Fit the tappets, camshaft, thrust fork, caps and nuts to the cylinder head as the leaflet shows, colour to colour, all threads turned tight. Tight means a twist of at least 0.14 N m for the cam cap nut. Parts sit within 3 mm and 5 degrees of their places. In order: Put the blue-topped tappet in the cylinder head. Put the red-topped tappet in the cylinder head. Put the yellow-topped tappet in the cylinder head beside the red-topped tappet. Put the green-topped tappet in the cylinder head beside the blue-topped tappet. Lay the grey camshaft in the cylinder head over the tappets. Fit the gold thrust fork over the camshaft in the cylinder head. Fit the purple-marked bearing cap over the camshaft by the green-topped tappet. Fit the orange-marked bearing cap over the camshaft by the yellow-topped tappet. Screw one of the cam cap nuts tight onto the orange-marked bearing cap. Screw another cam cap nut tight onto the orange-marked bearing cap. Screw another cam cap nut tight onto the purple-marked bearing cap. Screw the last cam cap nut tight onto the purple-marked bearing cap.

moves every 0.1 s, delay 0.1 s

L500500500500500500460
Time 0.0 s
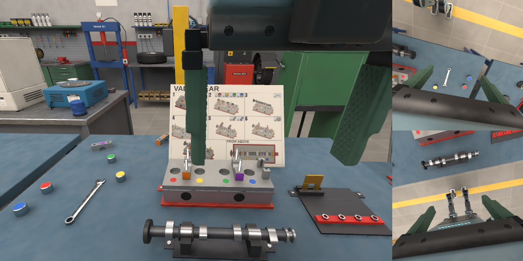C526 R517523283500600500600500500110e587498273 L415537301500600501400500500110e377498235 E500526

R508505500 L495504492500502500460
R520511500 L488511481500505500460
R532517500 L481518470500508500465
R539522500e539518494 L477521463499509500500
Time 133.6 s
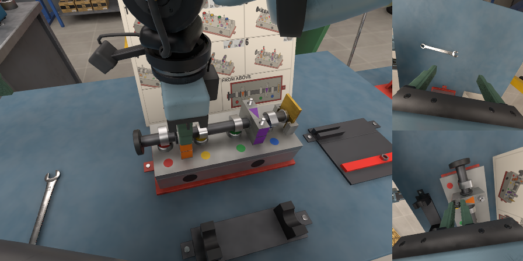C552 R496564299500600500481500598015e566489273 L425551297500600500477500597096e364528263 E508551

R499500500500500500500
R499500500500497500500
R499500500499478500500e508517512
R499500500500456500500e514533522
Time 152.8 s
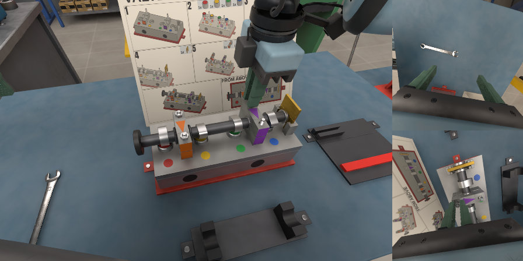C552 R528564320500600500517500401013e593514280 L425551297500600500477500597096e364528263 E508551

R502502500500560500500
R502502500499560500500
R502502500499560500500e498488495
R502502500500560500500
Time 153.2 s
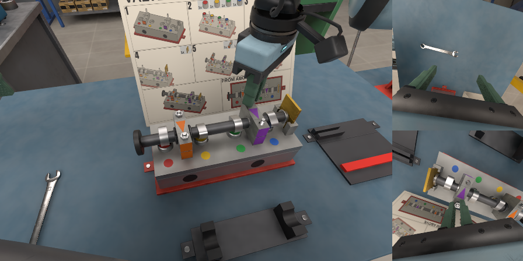C552 R528564320500600501435500424013e593509278 L425551297500600500477500597096e364528263 E508551

R502502500500560499500
R502502499499560500500
R502502499499560500500e496486494
R502502499499560499500
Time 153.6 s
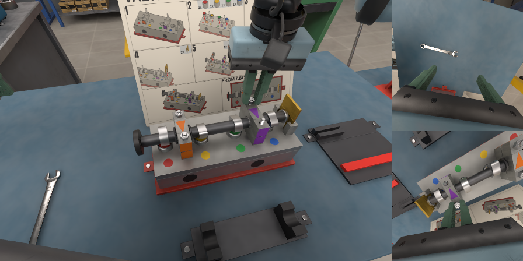C552 R528564320500600500400500502013e592504276 L425551297500600500477500597096e364528263 E508551

R502502499499560499500
R502502499500560499500
R502502499500560499500e491484493
R502502499499560500500
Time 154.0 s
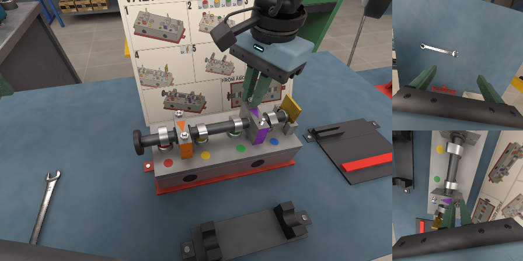C552 R528564320499600500438499578013e589498274 L425551297500600500477500597096e364528263 E508551

R502502499499556500500
R502502500499536499500
R502502500500514499500
hold
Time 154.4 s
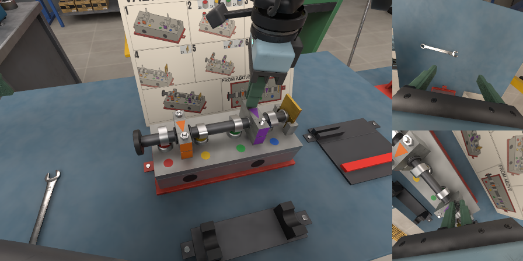C552 R528564320499600500514500599013e586493271 L425551297500600500477500597096e364528263 E508551

hold
R502502500500482499510e508512506
R501502500500463499509e514525512
R501501500500450500500
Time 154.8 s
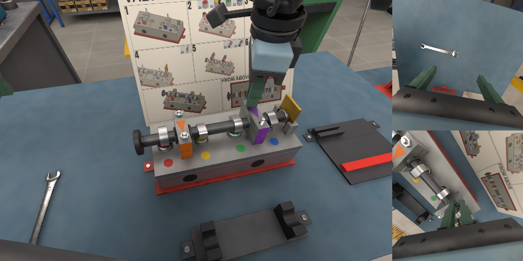C552 R529564320500600500510500600021e587494272 L425551297500600500477500597096e364528263 E508551

R500500500500444500500
R499499500500441500500
R499499500500440500500
R500500500500440500500
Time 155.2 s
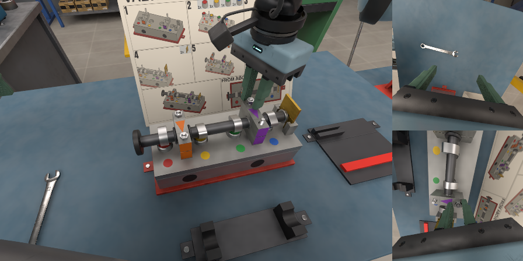C552 R529564320500600500436500576022e591503276 L425551297500600500477500597096e364528263 E508551

R500500500500440500500
R500500500500440500500
R500500500500440500500e503510503
R500500500500440500500
